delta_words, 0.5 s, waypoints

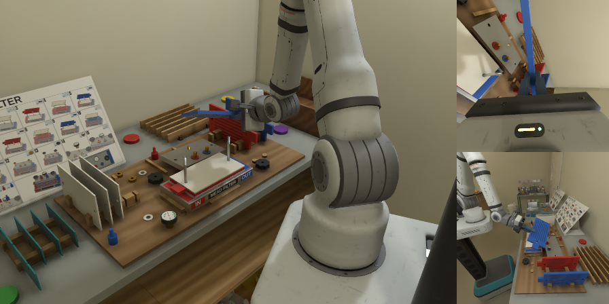R 23 492 1065, -51 44 74, -3 -87 50, 9. Base. Camera 703, 1 50 86, 100 -1 0

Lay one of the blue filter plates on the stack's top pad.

R left 28 down 48 near 97 tipaway 28 ccw 14 tipleft 5 close 9 B500500500
